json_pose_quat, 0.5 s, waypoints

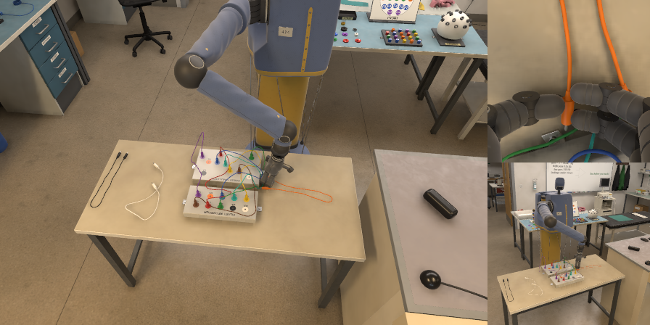R 650 -111 2, -6 -10 -99, 85 -53 0, 5, tips 0 -16 157, 15 11 158, -15 13 159. Base. Camera 1591 -227 1249, -64 -1 -77, -1 100 0
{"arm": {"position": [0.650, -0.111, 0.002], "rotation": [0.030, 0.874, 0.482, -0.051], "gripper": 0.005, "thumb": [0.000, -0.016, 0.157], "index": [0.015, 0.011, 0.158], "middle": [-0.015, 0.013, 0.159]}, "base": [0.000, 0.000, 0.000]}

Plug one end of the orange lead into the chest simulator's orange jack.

{"arm": {"position": [0.649, -0.111, 0.001], "rotation": [0.031, 0.874, 0.483, -0.053], "gripper": 0.000, "thumb": [0.000, 0.007, 0.143], "index": [0.015, -0.007, 0.149], "middle": [-0.015, -0.007, 0.148]}, "base": [0.000, 0.000, 0.001]}
